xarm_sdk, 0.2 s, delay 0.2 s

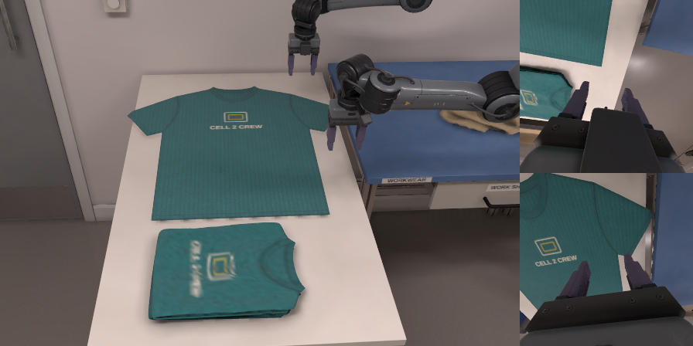R 587 -341 990, 0 0 -100, -100 0 0, 62. L 537 116 1032, 0 0 -100, -100 0 0, 62. Base. Camera 841 1186 1845, -6 -76 -64, -100 7 2
right.set_servo_cartesian([587.0, -340.7, 990.5, -179.8, -0.2, -90.0])
right.set_gripper_position(561)
left.set_servo_cartesian([537.1, 115.5, 1032.1, 180.0, -0.1, -90.0])
left.set_gripper_position(561)
base.move(0.0, 0.0, 0.0)

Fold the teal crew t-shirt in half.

right.set_servo_cartesian([586.8, -340.6, 990.3, -179.8, -0.2, -90.0])
left.set_servo_cartesian([527.3, 135.6, 1031.6, 179.9, 0.0, -90.0])
base.move(8.7, -19.6, 0.0)
